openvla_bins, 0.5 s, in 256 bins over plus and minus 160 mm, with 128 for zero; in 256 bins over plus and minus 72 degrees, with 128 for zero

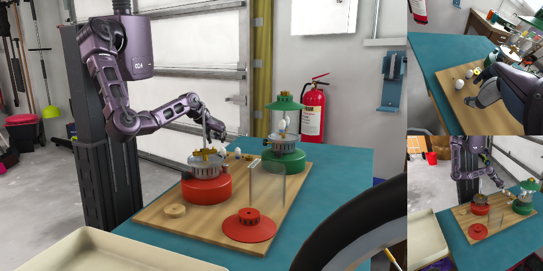R 49 20 1224, 3 84 54, 100 -5 3, 21, tips 13 16 105, 13 63 105, 5 37 63, -8 34 56, -18 33 50. Base. Camera 1281, -4 -96 -28

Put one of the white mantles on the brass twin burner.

147 128 147 121 114 123 67 128 128 128 128 128 128 128 128 128 128 128 128 128 128 128 128 128 128
